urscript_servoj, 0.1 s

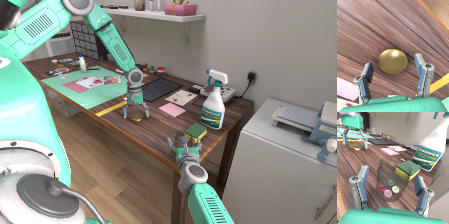R joints 39 44 110 112 -23 13 76, 524 -75 45, 64 76 -13, 77 -64 0, 101. L joints 127 -1 7 100 -12 -27 70, 511 236 17, 0 0 -100, -82 58 0, 94. Torso joints 228. Base. Camera 67 -460 540, 59 62 -52, 73 -68 3
servoj([0.6820, 0.7760, 1.9191, 1.9506, -0.4083, 0.2194, 1.3191]) # right
rq_move(33) # right
servoj([2.2087, -0.0141, 0.1277, 1.7472, -0.2036, -0.4683, 1.2261]) # left
rq_move(49) # left
set_torso([0.228])
set_base([0.000, 0.000, 0.0000])

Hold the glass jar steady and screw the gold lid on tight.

servoj([0.6846, 0.7750, 1.9170, 1.9506, -0.4065, 0.2211, 1.3187]) # right
servoj([2.1954, -0.0159, 0.1245, 1.7420, -0.2035, -0.4582, 1.2253]) # left
